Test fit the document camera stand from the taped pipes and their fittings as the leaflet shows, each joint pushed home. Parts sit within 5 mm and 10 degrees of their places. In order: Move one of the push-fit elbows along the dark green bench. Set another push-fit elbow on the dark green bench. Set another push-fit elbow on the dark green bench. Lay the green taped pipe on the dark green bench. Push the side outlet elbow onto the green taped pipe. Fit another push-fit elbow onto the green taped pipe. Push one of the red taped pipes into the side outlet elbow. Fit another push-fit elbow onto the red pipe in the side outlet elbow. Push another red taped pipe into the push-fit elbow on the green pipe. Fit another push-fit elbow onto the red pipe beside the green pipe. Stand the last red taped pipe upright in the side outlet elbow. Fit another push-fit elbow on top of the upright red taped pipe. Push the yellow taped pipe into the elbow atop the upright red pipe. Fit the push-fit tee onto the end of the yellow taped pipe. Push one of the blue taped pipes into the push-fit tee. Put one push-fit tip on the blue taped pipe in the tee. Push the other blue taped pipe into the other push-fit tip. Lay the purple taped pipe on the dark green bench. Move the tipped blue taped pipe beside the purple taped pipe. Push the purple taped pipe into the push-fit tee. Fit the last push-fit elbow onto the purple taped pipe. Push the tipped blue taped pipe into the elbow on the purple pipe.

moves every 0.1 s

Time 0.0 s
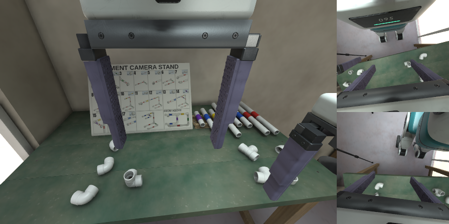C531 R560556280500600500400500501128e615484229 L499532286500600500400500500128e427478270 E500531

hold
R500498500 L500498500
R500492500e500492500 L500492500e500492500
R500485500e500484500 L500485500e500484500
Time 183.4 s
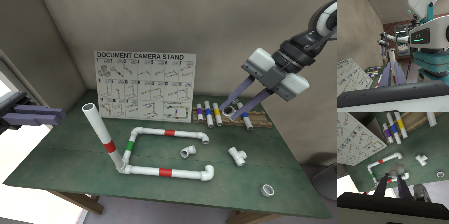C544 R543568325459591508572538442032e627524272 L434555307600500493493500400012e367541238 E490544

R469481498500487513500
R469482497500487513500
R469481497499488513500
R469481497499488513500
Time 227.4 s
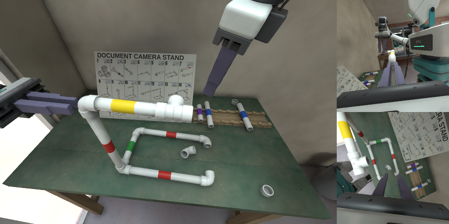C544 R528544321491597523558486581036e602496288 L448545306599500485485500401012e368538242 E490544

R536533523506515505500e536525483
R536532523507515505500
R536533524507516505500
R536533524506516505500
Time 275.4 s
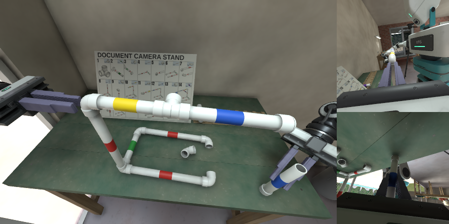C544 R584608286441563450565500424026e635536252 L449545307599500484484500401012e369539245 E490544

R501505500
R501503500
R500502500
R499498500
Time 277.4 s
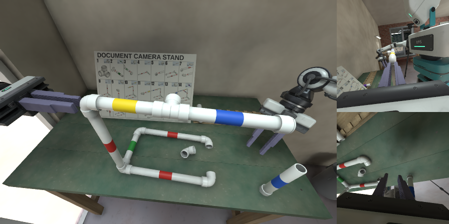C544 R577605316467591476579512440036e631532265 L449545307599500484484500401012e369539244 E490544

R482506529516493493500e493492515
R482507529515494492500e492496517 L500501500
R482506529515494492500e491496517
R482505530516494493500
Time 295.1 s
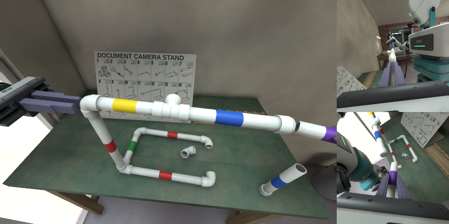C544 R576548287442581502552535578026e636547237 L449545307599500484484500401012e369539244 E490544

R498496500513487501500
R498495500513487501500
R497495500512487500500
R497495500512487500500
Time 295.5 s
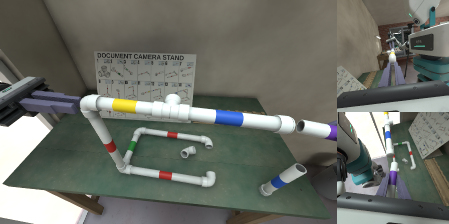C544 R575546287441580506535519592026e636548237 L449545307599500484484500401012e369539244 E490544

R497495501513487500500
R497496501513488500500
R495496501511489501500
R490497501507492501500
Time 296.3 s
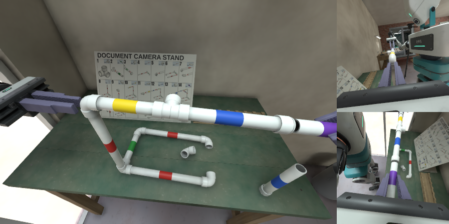C544 R569544287439579509515500599026e636548238 L449545307599500484484500401012e369539244 E490544

hold
hold
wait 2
R498500501 L502500499
R495500502501500500500 L504500499
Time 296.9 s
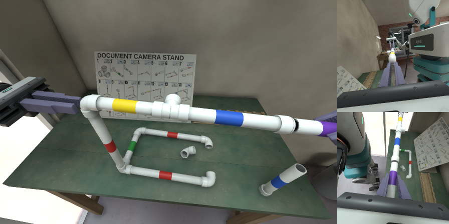C544 R569544288439578510516500599026e636548238 L450545307599500484484500401012e369539244 E490544

R494500502 L504500499
R493500501 L504500499
R493500501 L504500499
R494499501 L503500500
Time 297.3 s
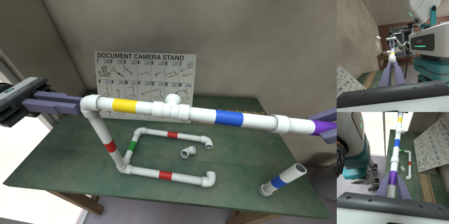C544 R566544288439579510516499599026e636546239 L451545307599500484484500401012e369539244 E490544

R494499501 L505500499500501500500
R492498501 L506500499
R492498501 L507500499
R491498501 L508500498
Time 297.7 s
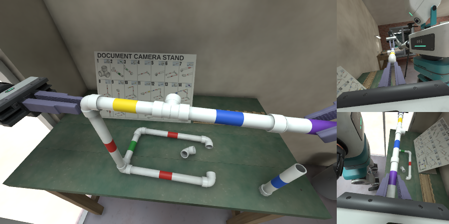C544 R565544288440579510516499599026e636545240 L451545307599500484484500401012e369539244 E490544

R491499502
R491499502 L509500497
L510500497
hold
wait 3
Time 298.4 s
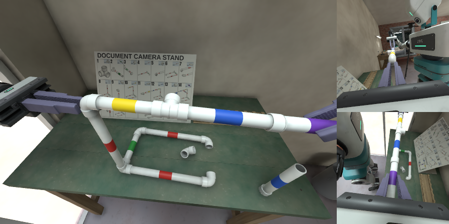C544 R564543289440580510516499599026e636544241 L451545307599501485485500401012e368539244 E490544

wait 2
R494500501 L507500498
R496500501 L504500498
R502500500 L496500500
R507500498 L489500501
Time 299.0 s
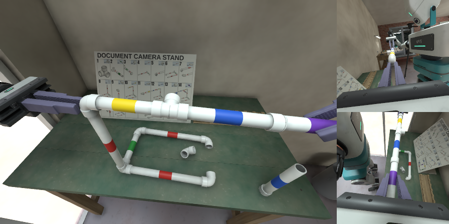C544 R564543289439579510516499599026e636545240 L450545307599500484484500401012e369539245 E490544

R509500498 L486500502
R509501501 L489500502
R512508514 L494504504500500502500
R516517527500501499500 L499510507501500506500
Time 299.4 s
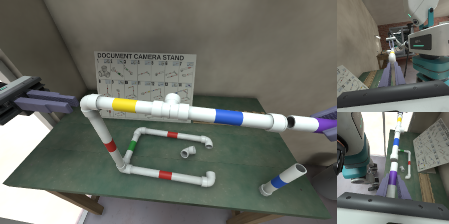C544 R569545291439578510515499599026e636546239 L446546308599501483483500401012e369539245 E490544

R521527531 L501519512502500511500
R525535528e499509492 L502526516502500515500
R527539527e498511494 L502530518503500517500
R527540527 L501531519503500518500
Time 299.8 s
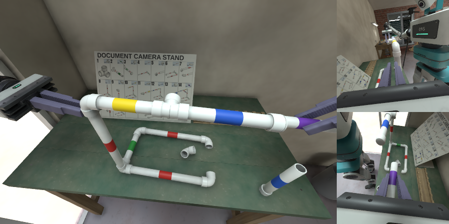C544 R578557302439579510516500599026e636548236 L446555314597519483483500401012e372537251 E490544

R527539527500501499500 L500531520503500519500
R527539526 L499531520503500519500e510489517
R527540526 L498531520504500518500e511487518
R526540526 L496531521504500518500e512490518
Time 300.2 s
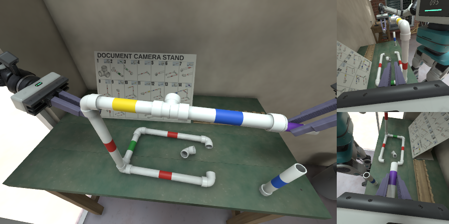C544 R591576315439579510516500599026e636547237 L446570323586549485483500402012e377533259 E490544

R526540524 L495531521503499519500
R526540519 L494531521503499519500
R525541512 L494530522503500518500
R524543506e501489505 L494530522503500518500
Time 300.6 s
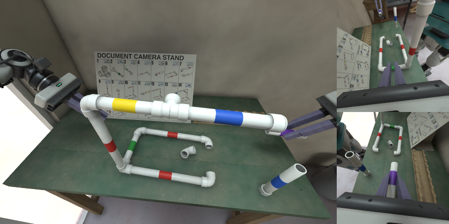C544 R603595323439579510516500599026e636543242 L443584333569571488483500402012e383530268 E490544

R523545499500502499500e501489503 L496530521504500519500
R522545493e501491504 L499529519504500519500
R519543491e501490506 L503528518504499518500
R515540492e499492510 L507529517503500518500
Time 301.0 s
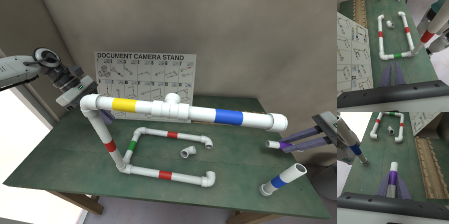C544 R611612321440579511518500598026e636538244 L443595341549587491483500402012e392528275 E490544

R509531495e500495511 L510529515503500519500
R504522498 L513528514503500519500
R501511499 L515527513504500518500
R500503500 L515527513504500517500
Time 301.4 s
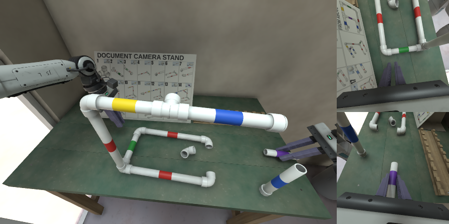C544 R615625319440579511518500598026e636537248 L449610348519598496482500402012e405527284 E490544

L513527510503500515500
L510527508502500512500
L506528505502500508500
L503527503
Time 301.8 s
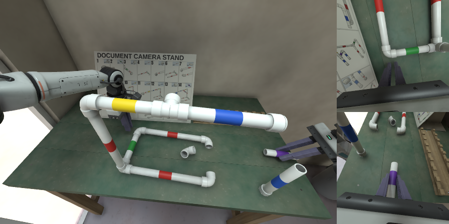C544 R615625320440579511518500598026e636537248 L453622352501600499482500402012e418531290 E490544

L501522501500500501500
L500515500
L500508500
hold
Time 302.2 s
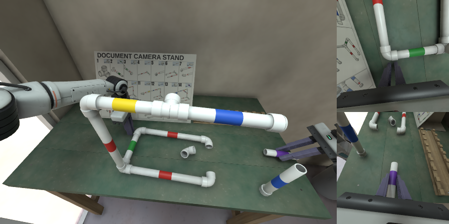C544 R615625320440579511518500598026e636537248 L453629352500600499482499402012e420535290 E490544

hold
hold
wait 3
R500505500
R499509500
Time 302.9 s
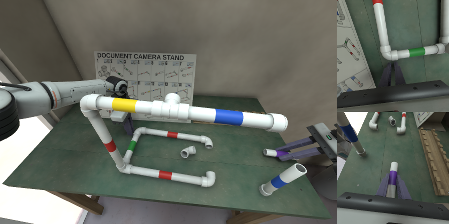C544 R615626320440579511518500598026e636537249 L453629352500600500482500402012e420535290 E490544

R499508500
R500505500500500500516
R500502500
hold
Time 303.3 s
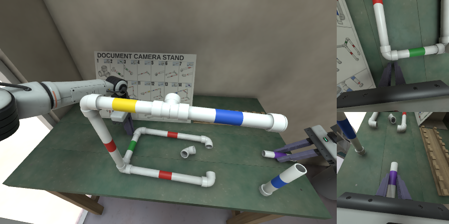C544 R614628320440579511518500598027e635536251 L453629352500600500482500402012e420535290 E490544

hold
hold
R502495499
R505489499
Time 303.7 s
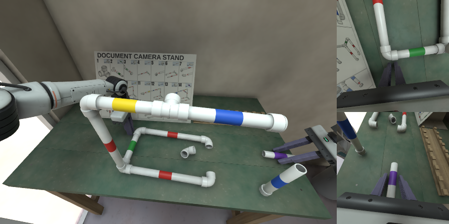C544 R615628319440579511518500598042e636536250 L453629352500600499482499402012e420535290 E490544

R508480498500500501500
R507473497500499502506
R489473495499496506500
R469477491498493510500
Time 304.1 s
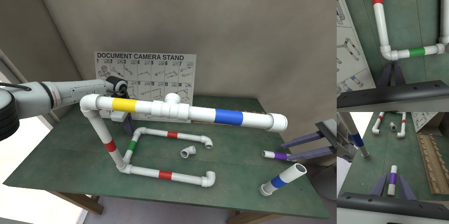C544 R615617318436577509515501599048e636537246 L453629352500600500482500402012e420535290 E490544

R462484485498492514500
R466493477498491516500
R478505467499491517500
R489514460500493517500
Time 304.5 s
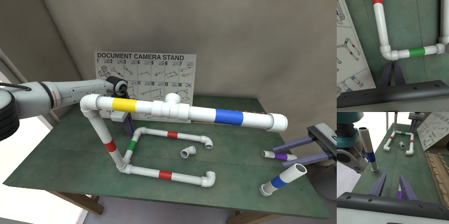C544 R601614308420560498501505600048e636537246 L453629352500600499482499402012e421535290 E490544

R492517458502494518500
R491515459503495517500
R491511468502496513500
R493507478502497510500
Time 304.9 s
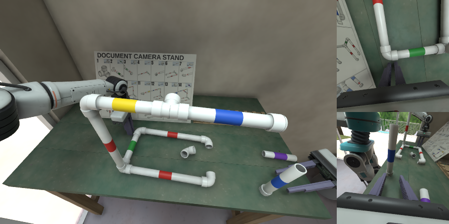C544 R597621291408539493493502600048e635538252 L453629352500600500482500402012e420535290 E490544

R496504489
R499501497500499501500e500502501
Re500501499 Le501497500
R500500500
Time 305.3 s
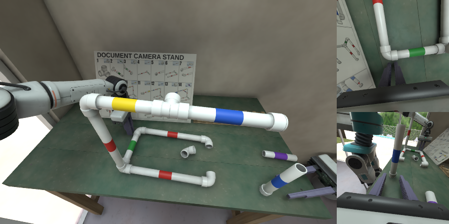C544 R596621288407535492491500600048e635538254 L453629352500600499483499402012e421534290 E490544

hold
hold
hold
R490504499
R480508498
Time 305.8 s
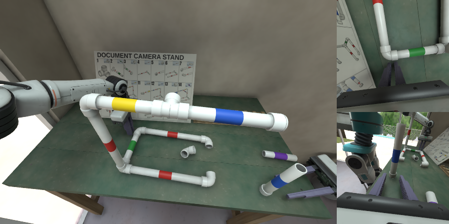C544 R594622288407535492491500600048e635538254 L453629352500600499482499402012e421534290 E490544

R475510497
R475510498
R482507499
R490504499
